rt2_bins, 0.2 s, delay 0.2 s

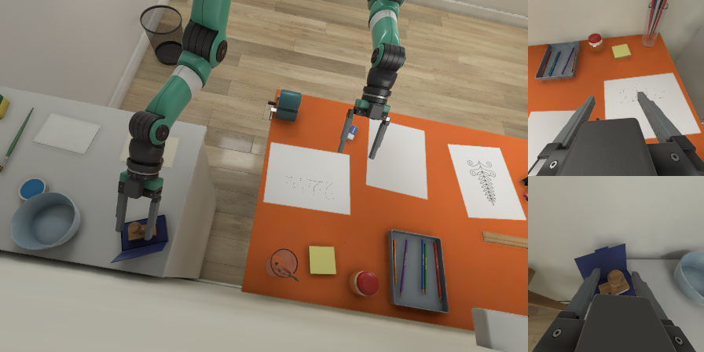R 555 -323 73, 79 -8 -61, -10 -100 0, 58. L 243 200 94, 72 0 -70, 0 -100 0, 80. Camera 625 -74 704, -39 4 -92, -15 98 11

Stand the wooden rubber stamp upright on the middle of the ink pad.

0 105 130 138 127 122 128 69 128 128 128 128 128 128 0
